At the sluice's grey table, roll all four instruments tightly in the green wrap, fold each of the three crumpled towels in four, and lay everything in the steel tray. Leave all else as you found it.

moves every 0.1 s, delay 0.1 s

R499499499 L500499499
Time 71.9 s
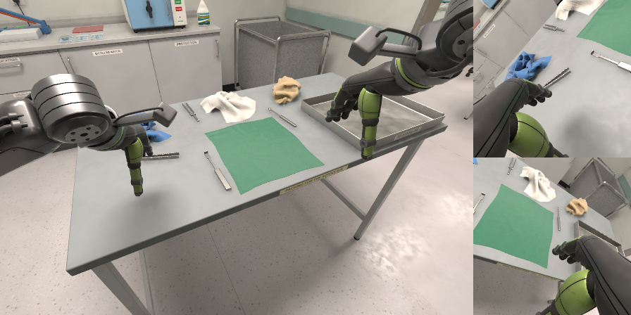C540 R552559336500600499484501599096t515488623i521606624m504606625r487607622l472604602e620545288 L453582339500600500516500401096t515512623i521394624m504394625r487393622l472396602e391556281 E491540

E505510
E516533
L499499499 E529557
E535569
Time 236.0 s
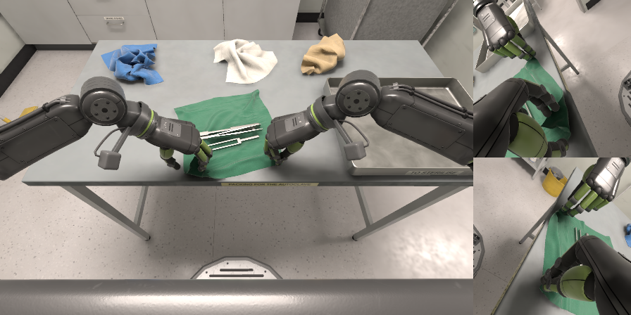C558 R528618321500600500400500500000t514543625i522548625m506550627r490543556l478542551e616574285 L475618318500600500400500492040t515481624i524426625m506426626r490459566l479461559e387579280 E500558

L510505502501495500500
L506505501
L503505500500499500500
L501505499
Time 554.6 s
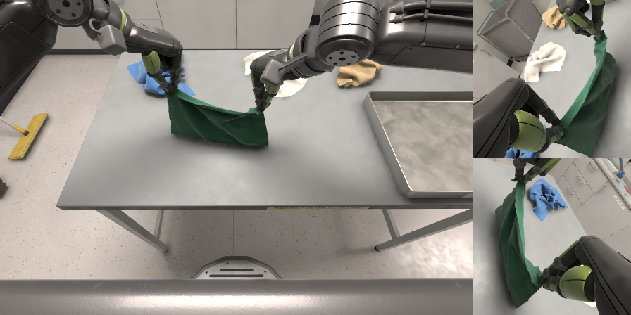C558 R518590339500600500440500580000t515546625i525547625m506546624r490543556l478542551e607537299 L468584349500600500422500437000t514462624i517450625m506455562r490457556l478458551e393564293 E500558

R501499503501502500500 L502499504
hold
R500499498500500500500 L500499499
hold
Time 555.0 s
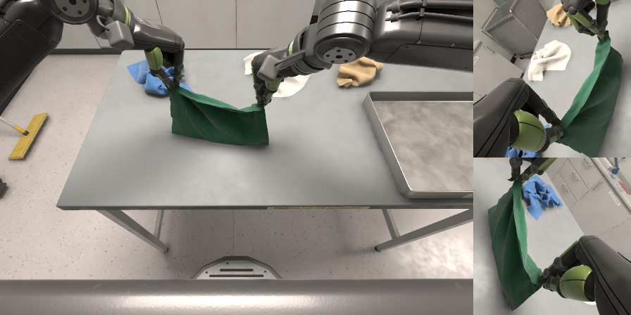C558 R518590341500600501442500582000t515546625i525548625m506546624r490543556l478542551e606537299 L468584351500600500424500436000t514462624i517450625m506455562r490457556l478458551e394564294 E500558

R500499499
hold
R500499500 L500499500
R501500502 L500500502
R503501505 L501501506
R504502510 L502503512
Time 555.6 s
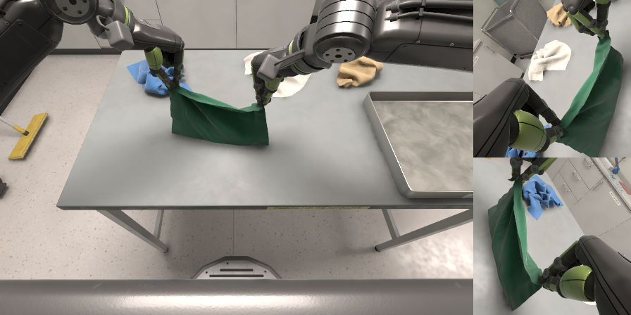C558 R518590342500600500442500582000t515546625i525548625m506546624r490543556l478542551e606537299 L468584352500600500424500435000t514462624i517450625m506455562r490457556l478458551e394564294 E500558

R505503514 L502505517
R506505517 L502507520
R506507518 L503509522
R505508518 L503511522e511500509
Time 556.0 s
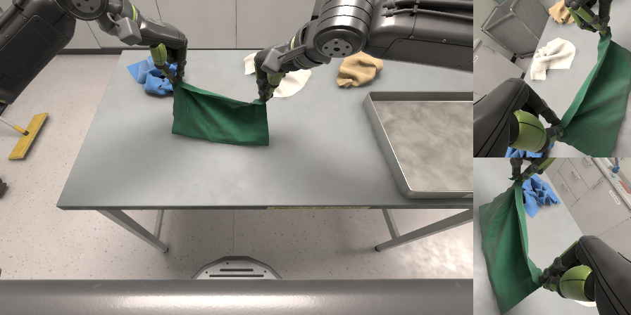C558 R520592348500600500442500582000t515546625i525548625m506546624r490543556l478542551e606539300 L469587359500600500424500436000t514462624i517450625m506455562r490457556l478458551e398565297 E500558

R505510518 L503513520e512501509
R504511518 L503514519
R503512517 L503516518
R503515515 L503517517
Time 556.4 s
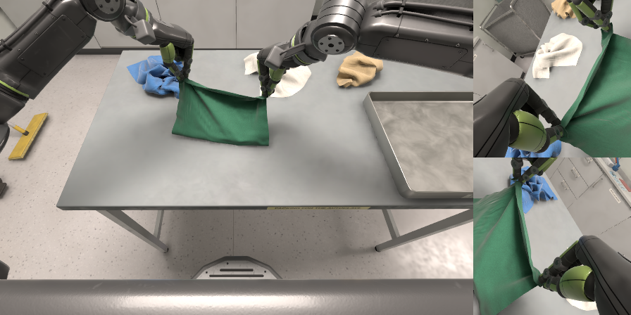C558 R522596356500600500442500582000t515546625i525548625m506546624r490543556l478542551e604542301 L470593369500600500423500436000t514462624i517450625m506455562r490457556l478458551e403566301 E500558

R503516514 L503519516
R503517512e495508504 L503520515
R502518511e493507505 L502520513
R502518510 L502521511
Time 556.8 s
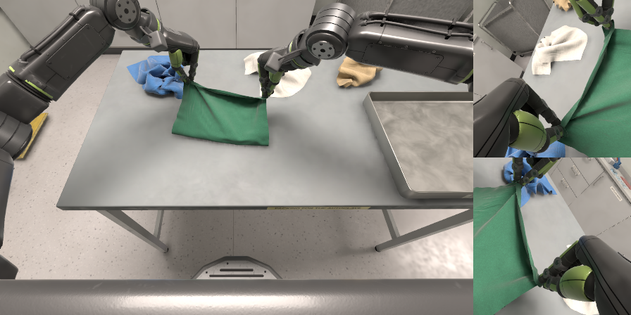C558 R523604363500600500442500582000t515546625i525548625m506546624r490543556l478542551e602546303 L471602376500600500423500436000t514462624i517450625m506455562r490457556l478458551e408569303 E500558

R502518508 L502521509
R502516506 L501519507
R501514504 L501515505
R500509503 L501510503
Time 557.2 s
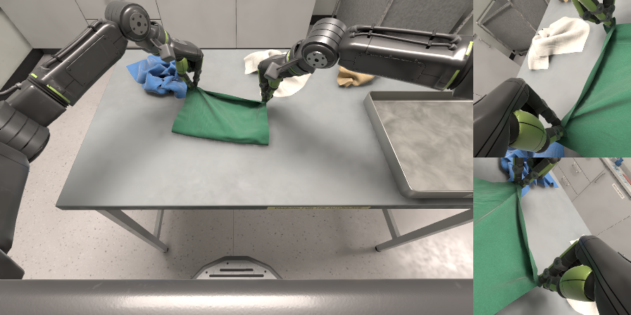C558 R523612366500600500442500582000t515546625i525548625m506546624r490543556l478542551e601549304 L472611381500600500423500436000t514462624i517450625m506455562r490457556l478458551e412573304 E500558

R500504501 L500505501
R500501500 L500502500
hold
hold
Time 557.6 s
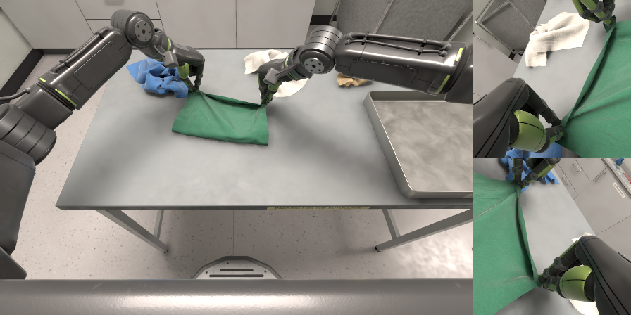C558 R524615368500600500442500582000t515546625i525548625m506546624r490543556l478542551e600551304 L472614382500600500423500436000t514462624i517450625m506455562r490457556l478458551e413574304 E500558

hold
R500500499 L500499499
R500501499 L500501500
R500503500 L500505500
R500506502 L500507500
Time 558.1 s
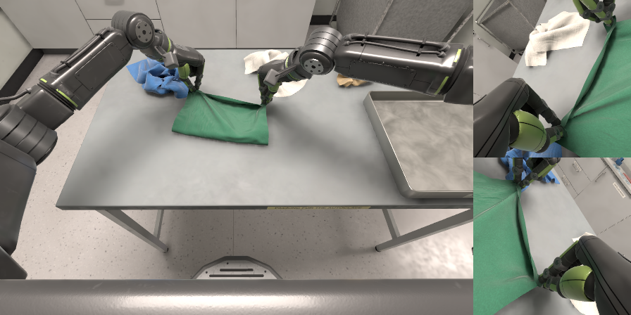C558 R524615368500600500442500582000t515546625i525548625m506546624r490543556l478542551e600551305 L472615382500600500423500436000t514462624i517450625m506455562r490457556l478458551e414574305 E500558

R501508502 L500509500
R501509501 L501510500
R500508500 L501509500
R500507500 L500507500
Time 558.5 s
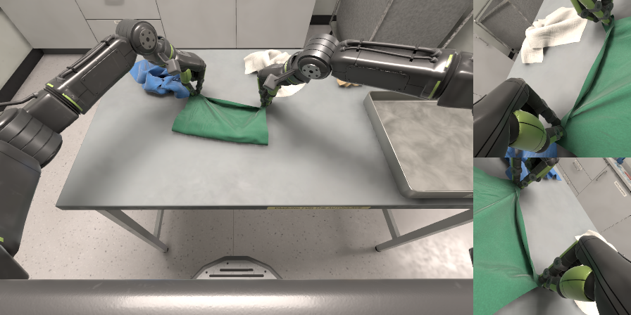C558 R524619369500600500442500582000t515546625i525548625m506546624r490543556l478542551e599553305 L473619383500600500423500436000t514462624i517450625m506455562r490457556l478458551e415576304 E500558

R500507499 L499506499
R500506499 L500505498
R500504499 L500504498
R500502499 L500502498
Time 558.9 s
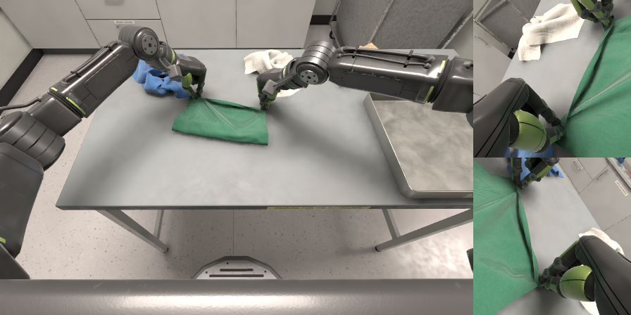C558 R524622369500600500442500582000t515546625i525548625m506546624r490543556l478542551e598555305 L472622383500600500423500436000t514462624i517450625m506455562r490457556l478458551e415578304 E500558

hold
hold
hold
hold
hold
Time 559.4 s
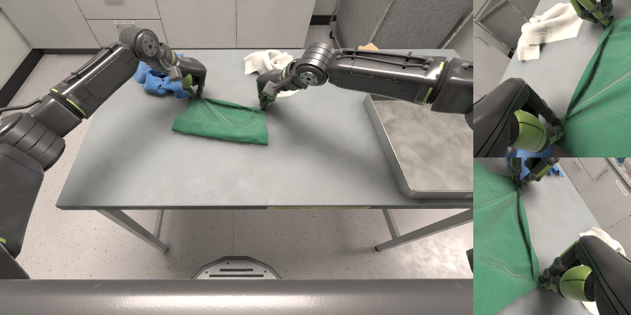C558 R524623369500600500442500582000t515546625i525548625m506546624r490543556l478542551e598556305 L472623383500600500423500436000t514462624i517450625m506455562r490457556l478458551e415578304 E500558

L499500499
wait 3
Rt503525488i495489495m499491494r500500501l500500501 L501499499t504473489i505525487m500500501l500500501
R499499500t502508496i498499499m500502498r500499502l501498502 L502499500t502487495i502511495m500501505r500500503
R499499501t500489500i499512501m501514501r500499505l500499504 Lt501502499i499493499m500501506r500504506l501501504
R499499501t500484500i498513500m500518501r500498505l500498505 L502500501t501508500i498487500m500502508r500503508l501502505
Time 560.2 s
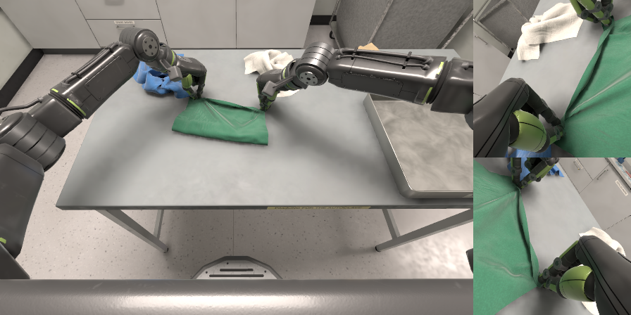C558 R524623369500600500442500582000t516546624i526547625m506547624r490543557l478541552e598556305 L472623383500600500423500436000t514462624i517449625m506455564r490457557l478458552e415578304 E500558

Rt500477501i499515500m500516502r500499504l500499504 Lt501510500i498485500m500501507
Rt499483500i498512499m500509501l500500502 Li498489501m500500505r500500504
Rt499494500i499506500r500500502l501500502 Lt500505500i500497500l500500502
Rr500500502
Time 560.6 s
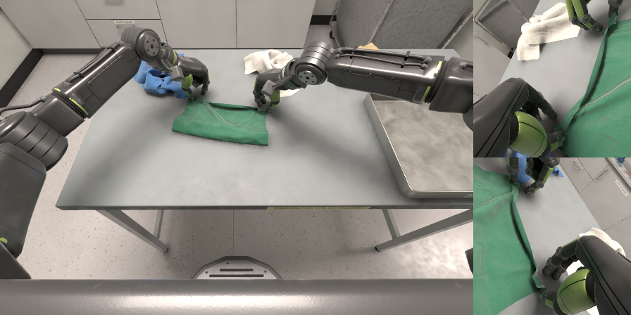C558 R523623370500600500442500582022t515528624i524564625m506565625r490541562l478539557e598556305 L473623383500600500423500436009t515470624i515435625m506457573r490460564l479460556e416578304 E500558

Rt500502501r500500502 Lt500500501i500501500m500500501r500500501l500500502
R500497499t500502500r500500502l500500502 L500497499t500499500
R500495499i501499500 L500495499
R499491499e498493501 L500491499t500499500l500501501e499493502
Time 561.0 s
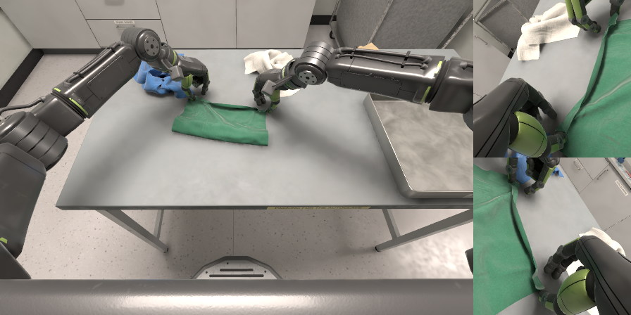C558 R523623370500600500442500582023t515528625i523566625m506565625r490541564l479539559e598556305 L473623383500600500423500436011t515472624i515435625m506457574r490460566l478460559e416578304 E500558

R499488499r500499501 L500488498
R499486498500501500500 L499485498500499500500
R500485497500502500500 L499485497500498500500
R500486494500504501500 L498486493499496499500
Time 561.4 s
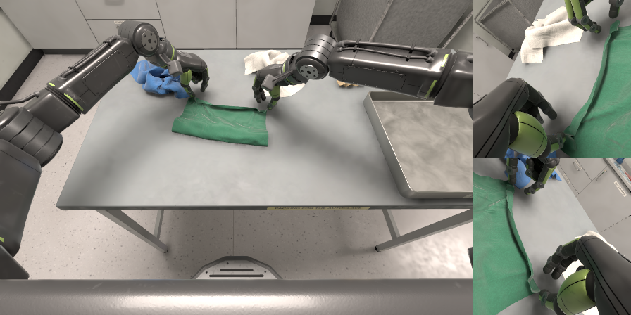C558 R523619369500600500442500582022t515529624i524565625m506565625r490541566l478539560e598553305 L473620383500600500424500435010t515471624i515435625m506457574r490460566l478461559e415575305 E500558

R499488490499507502500 L496488489499494498500
R498491486499511502500 L494490485499491498500
R497493482499513503500 L492493482498489498500
R496494480499515503500 L492494480498488497500
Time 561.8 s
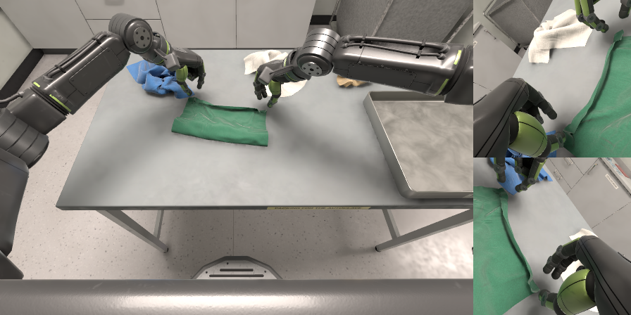C558 R523614366498600499452499588022t515529624i524565625m506566625r490540566l478539560e600551304 L471614379502600499430501428010t515471624i515435625m506457574r490460566l478461560e409575302 E500558

R496495480499516503500 L492494479498487497500
R496495480499516504500 L492495478498486497500
R497495479499516504500e500499500 L491496478498486497500
R497496479499516504500 L491495479498486497500
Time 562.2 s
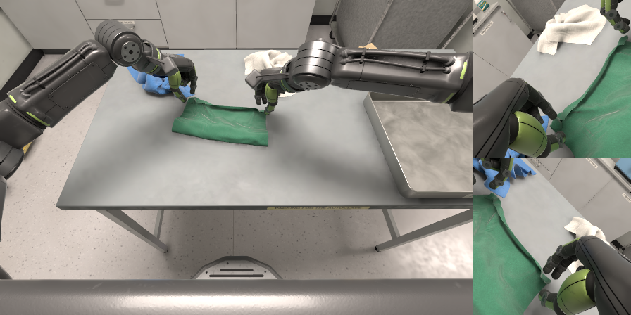C558 R521612358492600500473498596022t515529624i524565625m506565625r490540566l478539560e602552303 L468612370507600498446502416010t515471624i515435625m506457574r490460566l478461560e401576296 E500558

R496496479499516503500 L492495479498486497500
R496495479499516503500 L492495479498487497500
R497495480499516504500 L492496479498487497500
R497496482499514503500 L493496480498488497500
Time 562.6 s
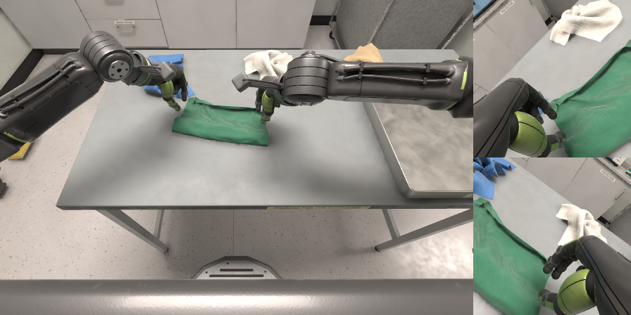C558 R519610349487599501498498600022t515529624i524565625m506566625r490540566l478539560e601552304 L464610361512599497464502407010t515471624i515435625m506457574r490460566l478461560e394576289 E500558

R497496484499512502500 L494496483498490497500
R498497488499509502500 L496496488498493498500
R499498492499506501500 L498498492499495499500
R500499496 L499499496
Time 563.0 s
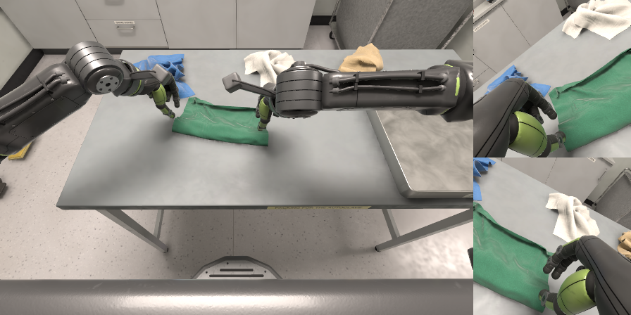C558 R518608343483599503516500599022t515529624i524565625m506566625r490540566l478539560e599554306 L462609355517599497479500402010t515471624i515435625m506457574r490460566l478461560e390576285 E500558

L500499498
hold
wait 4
L502498499
hold
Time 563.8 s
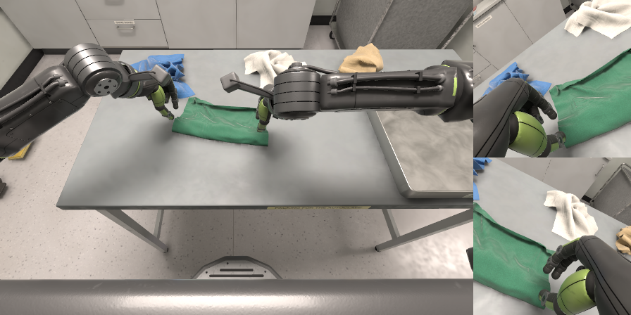C558 R518608342483599503518500598022t515529624i524565625m506566625r490540566l478539560e598554306 L462609354517598497481500402010t515471624i515435625m506457574r490460566l478461560e389576284 E500558

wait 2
Lt500501500i500499500
Lt499508501i500489502m499499509
Lt499523502i501476502m498490530
Lt500534500i506470500m498464546
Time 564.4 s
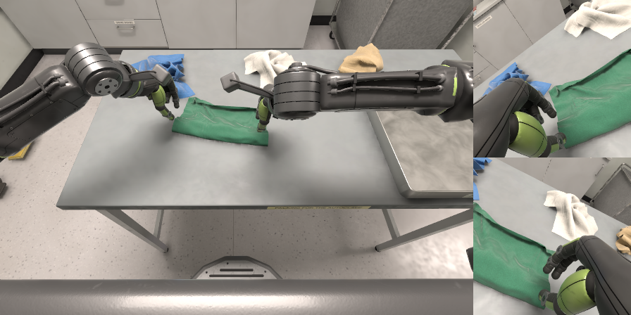C558 R518608342483599503518500598022t515529624i524565625m506566625r490540566l478539560e598554306 L462609353517598497481500402017t515475625i515429627m506457580r490460566l478461560e390576284 E500558

Lt501533497i506472497m498442539
Li506481497m501455521
Li504490498m502472503
Lm502487499
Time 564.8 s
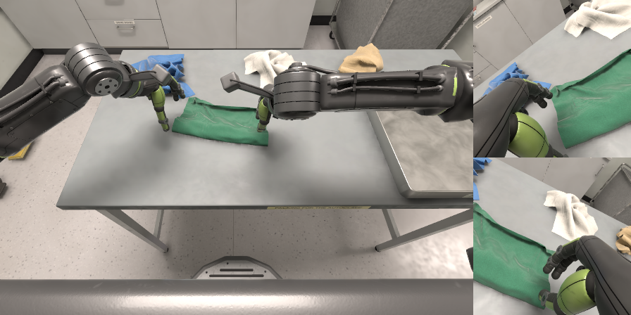C558 R518608342483599503518500598022t515529624i524565625m506566625r490540566l478539560e598554306 L462609353517598497481500402096t515510623i522396625m505403626r490460566l478461560e390576284 E500558

Lm501492500
hold
Rt500494500i500505500m500505500 Lt500492501i500504501m500506500
R500501499t500483500i500517500m500517500 L501501499t500482502i500512501m500512500
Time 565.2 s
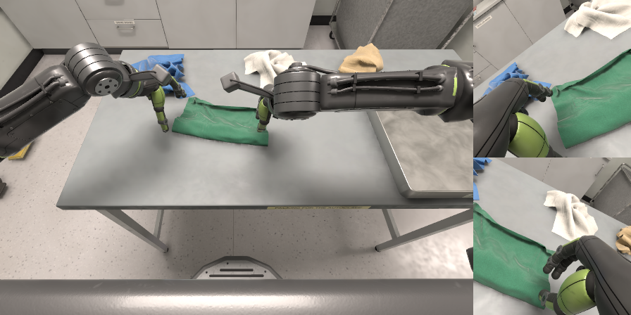C558 R518608342483599503518500598022t515528624i524565625m506566625r490540566l478539560e598554306 L462609353517598497481500402096t515512623i524394624m506394626r490460566l478461560e390576284 E500558

R499504499t500481500i500519500m500519500 L502504498i500513501m500511500
R499506499 L503506498t500487500i500512500m500512500
R499506499 L503505498t500496500i500509500m500511500
R499505499 L502505498t499497500i500504500m500505500
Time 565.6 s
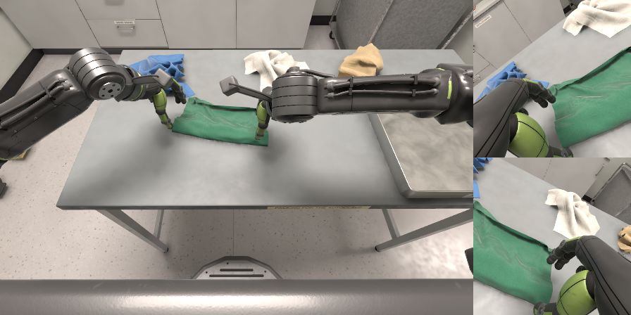C558 R517610342483599503518500598060t515510624i524584625m506585625r490540566l478539560e597555306 L463611353517598497481500402069t516493625i523410626m506409625r490460566l478461560e390577284 E500558

R499504499 L502505498i500499500m501500500
R500503499 L502503498t500493500i500501500m500501500r500500499e500498501
Lt500499500i500503500m500502500r500499500
Lt501494500m500504500r500500499l501500499
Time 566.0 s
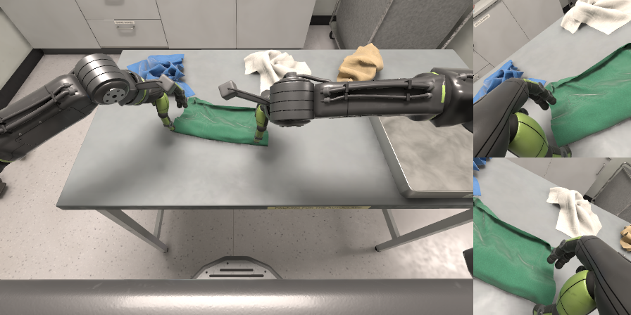C558 R517612342483599503518500598062t515509624i524585625m506585625r490540566l478539560e597556306 L463613353517598497481500402062t515489625i523412626m506413625r490460566l478461560e390577284 E500558

Lt500503500m500501500r500500501l501500500
hold
hold
R501500499 L500500499
R501502499 L500501499
